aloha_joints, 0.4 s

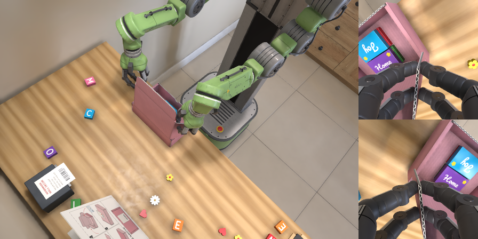R joints -3 27 49 34 59 -133 -70, 644 -124 181, 5 16 -99, -58 81 10, 0, tips 18 -5 146, 18 7 146, -18 8 147, -18 -4 146. L joints -3 24 53 33 59 -134 -68, 636 128 181, 5 -16 -99, 56 82 -10, 0, tips 18 7 145, 18 -6 146, -18 -7 146, -18 6 145. Torso joints 755. Base. Camera 1057 355 1140, -39 -24 -89, -70 70 13
[-0.058, 0.415, 0.922, 0.574, 1.023, -2.335, -1.190, 0.00, 0.018, 0.007, 0.145, 0.018, -0.006, 0.146, -0.018, -0.007, 0.146, -0.018, 0.006, 0.145, -0.060, 0.469, 0.849, 0.591, 1.027, -2.329, -1.221, 0.00, 0.018, -0.005, 0.146, 0.018, 0.007, 0.146, -0.018, 0.008, 0.147, -0.018, -0.004, 0.146, 0.755, 0.000, 0.000, 0.000]

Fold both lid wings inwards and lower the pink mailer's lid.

[-0.047, 0.270, 1.039, 0.626, 1.021, -2.250, -0.946, 0.00, 0.018, -0.015, 0.132, 0.018, 0.027, 0.125, -0.018, 0.026, 0.124, -0.018, -0.023, 0.126, -0.053, 0.319, 0.971, 0.646, 1.026, -2.254, -0.977, 0.00, 0.019, 0.017, 0.132, 0.018, -0.025, 0.124, -0.018, -0.026, 0.124, -0.018, 0.027, 0.124, 0.755, 0.000, 0.000, 0.000]
